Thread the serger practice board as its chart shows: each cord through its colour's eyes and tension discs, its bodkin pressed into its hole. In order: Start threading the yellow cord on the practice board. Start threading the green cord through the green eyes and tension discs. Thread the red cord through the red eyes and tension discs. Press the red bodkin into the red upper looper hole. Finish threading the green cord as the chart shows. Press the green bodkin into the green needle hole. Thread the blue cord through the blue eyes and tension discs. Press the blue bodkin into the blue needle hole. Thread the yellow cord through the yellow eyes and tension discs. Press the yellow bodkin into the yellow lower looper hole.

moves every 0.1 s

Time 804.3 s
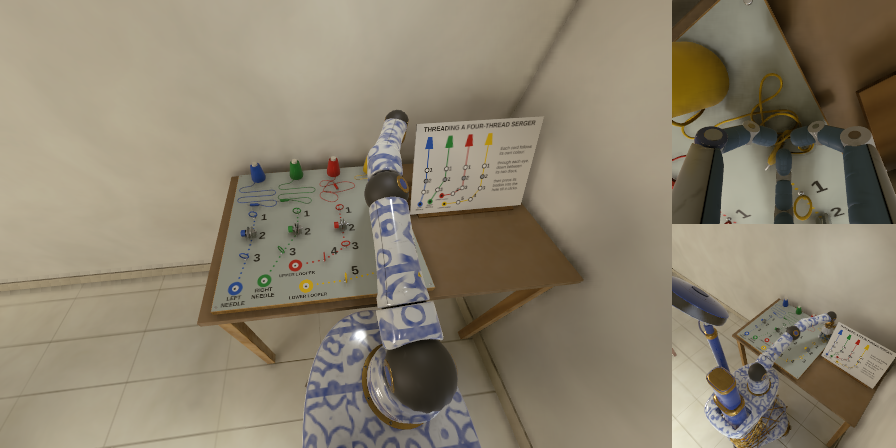C551 R547662424500600500557500418018t500483633i515508632m485508633e527597345 E493551

R499499500
R499498500m496502503
R500498500m497502502
R500498500t500499500i501501500
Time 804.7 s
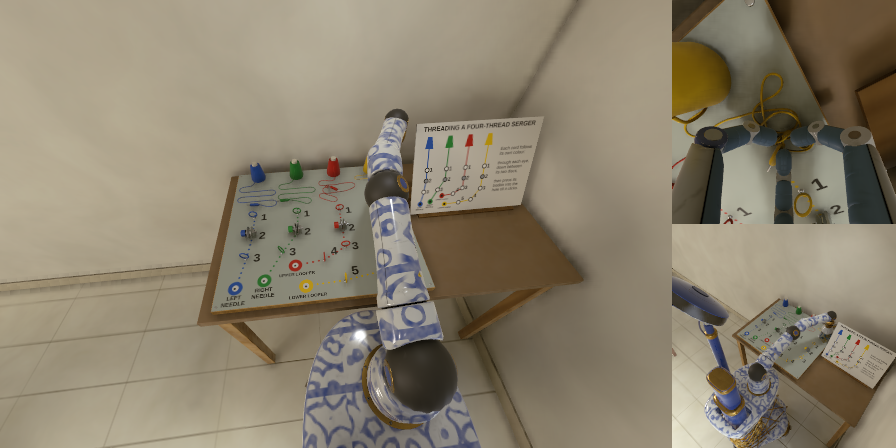C551 R547661423500600500557500418020t500483633i515508632m483510635e527596345 E493551

R500494500t500498500i502501500m497502500
R500489500
R501486499m500500498
R501486499m502499498
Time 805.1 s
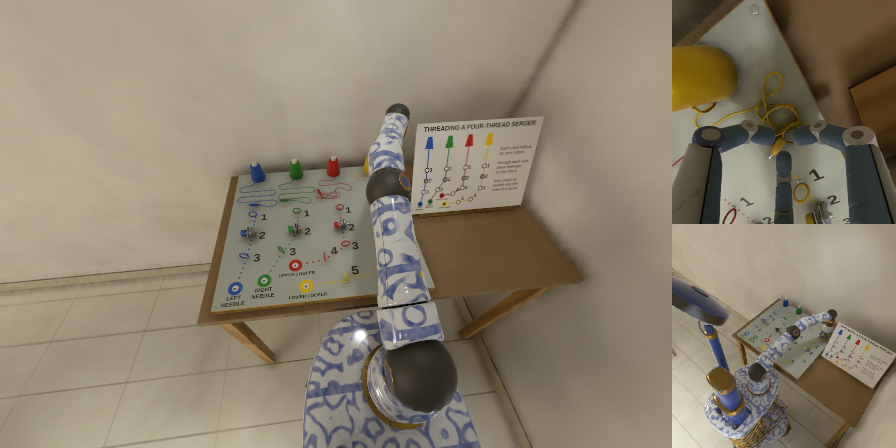C551 R547656423500600500557500418024t500481633i516509632m481511634e528595344 E493551

R500491500
Rm502499499
hold
R500500499
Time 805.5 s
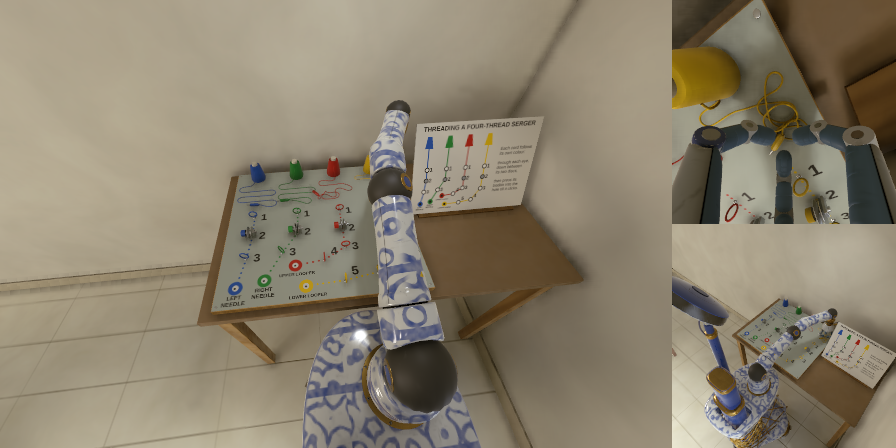C551 R547655423500600500557500418023t500481633i517509632m483510633e529595344 E493551

hold
hold
hold
R500499500m501499499
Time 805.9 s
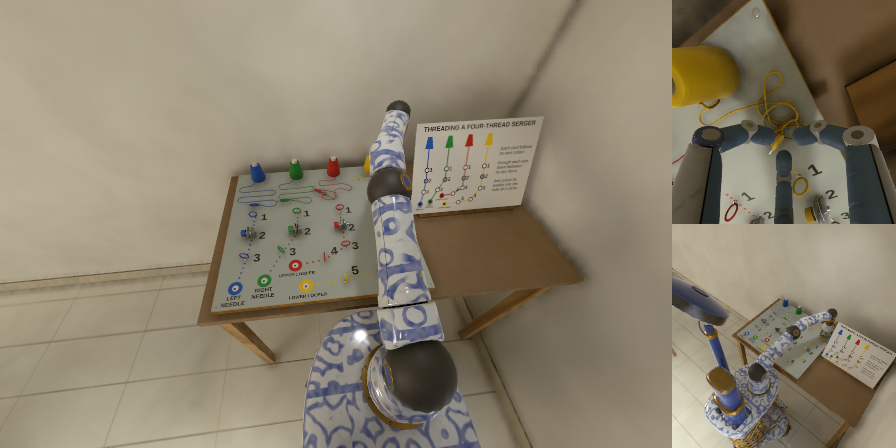C551 R547655423500600500557500418023t500481633i517509632m483510633e529594344 E493551

R500496500t500501499i498499499m502499498
R500492500t500502499m503498498
R500491500t500501500i499500500m501500500
R500491500t500501500i498499500m502499500
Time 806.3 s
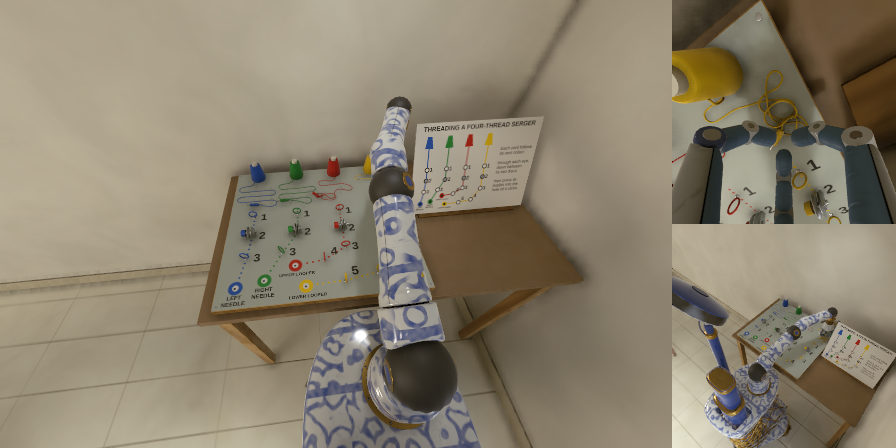C551 R547652423500600500557500418019t500482632i515509632m485509632e529594344 E493551

R500494500t500501500
Ri499500500m501500500
Ri501500501m499500501
Rt500500501
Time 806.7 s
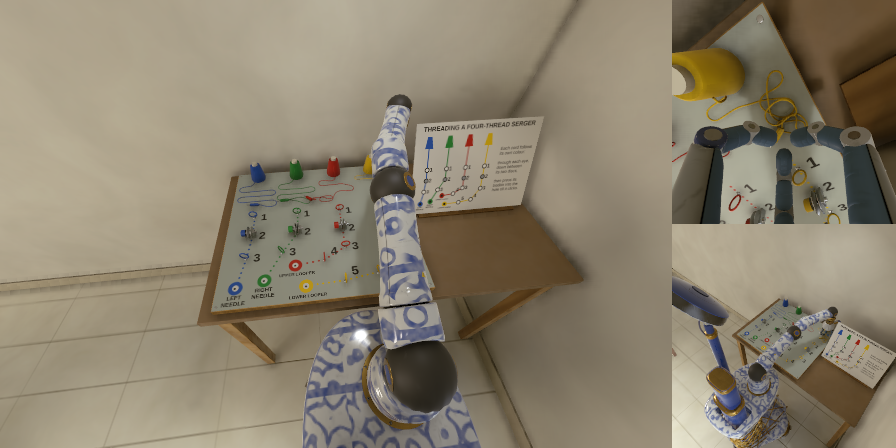C551 R547651423500600500557500418017t500483632i514508632m486508632e530594344 E493551

hold
hold
hold
hold
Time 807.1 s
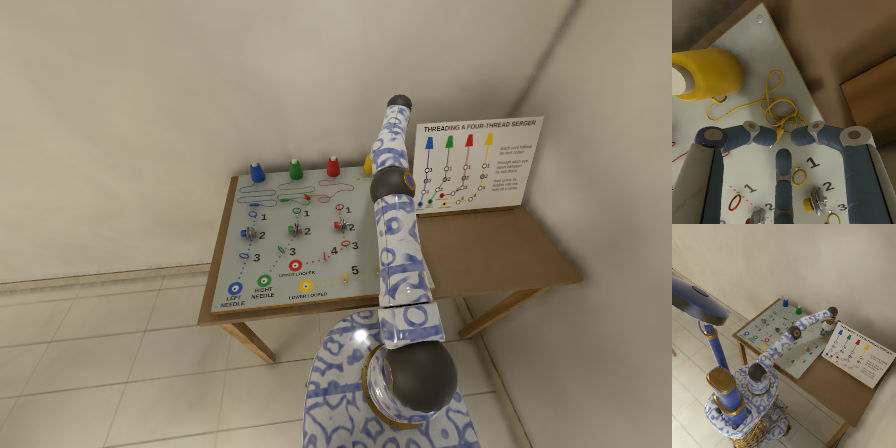C551 R547651423500600500557500418018t500483633i515508633m485508633e530594344 E493551

hold
hold
R483502496500498500500
R465503492500496500500e462486492
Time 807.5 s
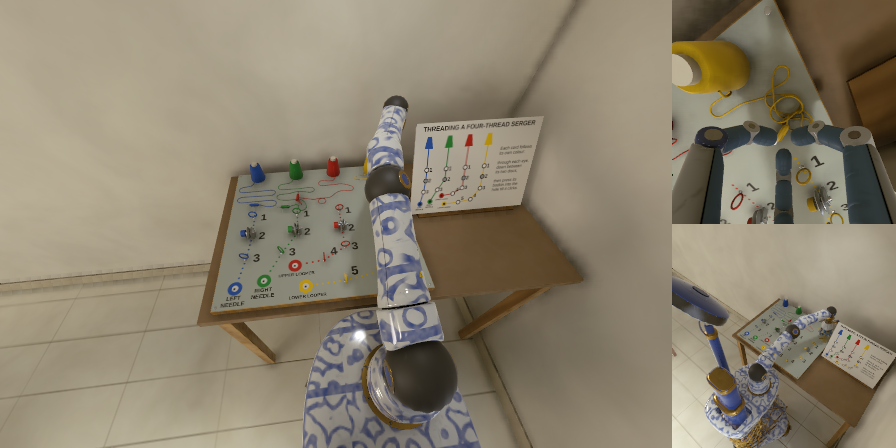C551 R541651422500600500559500419018t500483633i515508633m485508633e527592343 E493551

R455504490500495500500e457488489
R455504490500495500500
R454504489500495499500
R454504489500495499500
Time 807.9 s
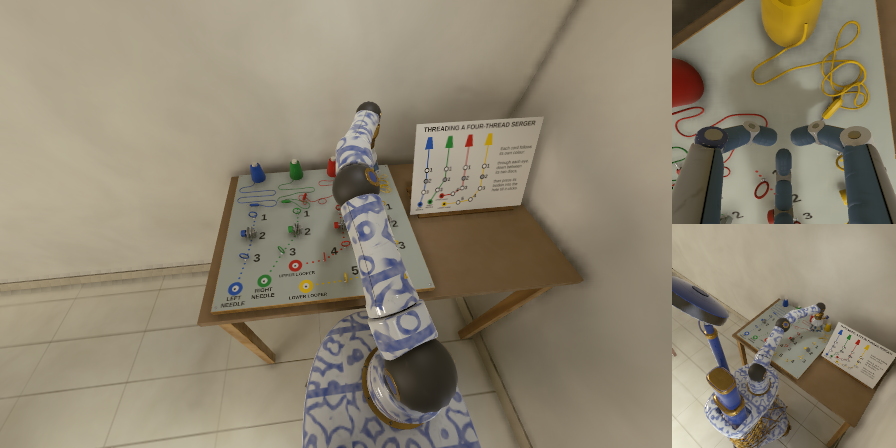C551 R522653418500600500565500424018t500483633i515508633m485508633e510587338 E493551

R454505489500495500500
R454505489500495500500
R454504489500495500500
R454504489499495500500
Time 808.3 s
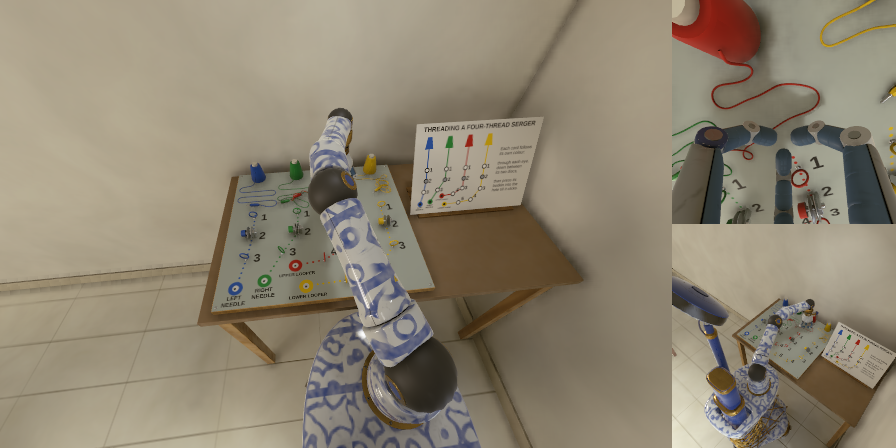C551 R501655413500600500570500429018t500483633i515508633m485508633e498585333 E493551

R454505489499495500500
R454505489500495501500
R456504490500495501500
R461504491500496500500e484508493
